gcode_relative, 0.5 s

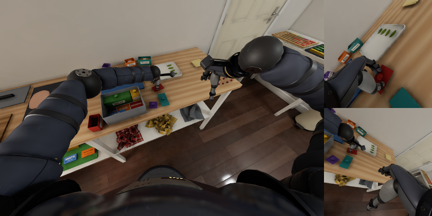R 445 -210 249, 0 0 -100, 100 0 0, 96, tips 15 -12 123, 21 106 124, 4 106 125, -13 107 122, -28 104 102. L 698 2 24, 0 0 -100, -100 1 0, 30, tips 15 -24 124, 24 -69 125, 7 -69 125, -10 -41 66, -21 -39 60. Base. Camera 122 -4 573, 57 -3 -82, -5 -100 0

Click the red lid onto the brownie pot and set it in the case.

T2 G91 G1 X0.1 Y-0.3 Z-1.4 A0.0 B0.0 C0.0 S17.5
T2 M100 (thumb) -0.2 -7.1 0.1
T2 M100 (index) 0.0 6.7 0.1
T2 M100 (middle) 0.0 7.1 0.1
